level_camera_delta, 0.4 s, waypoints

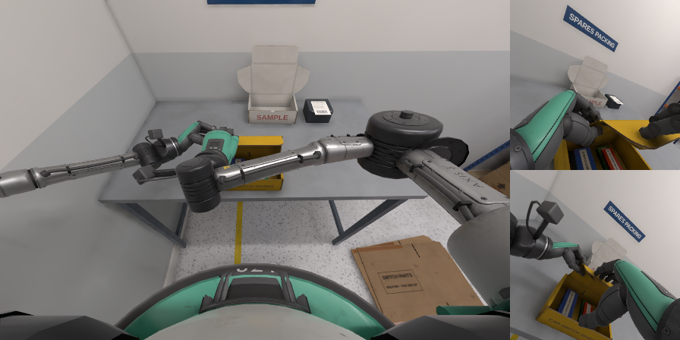R -93 346 306, 1 91 40, 1 -40 91, 83, tips 15 -2 124, 21 96 126, 4 96 125, -12 97 122, -28 96 106. L -112 388 427, 92 38 9, -1 25 -97, 1, tips 13 -32 125, 22 -46 123, 4 -51 123, -12 -55 120, -27 -56 110. Base. Head 0 52. Camera 1416, 0 80 60, 100 0 0

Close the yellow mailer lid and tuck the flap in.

R500545500518500499496t500500500i500496500m500496500r500500500l500500500 L501501501500499499499t512456476i498507496m500508496r501508497l497507498 B500500500 E499500
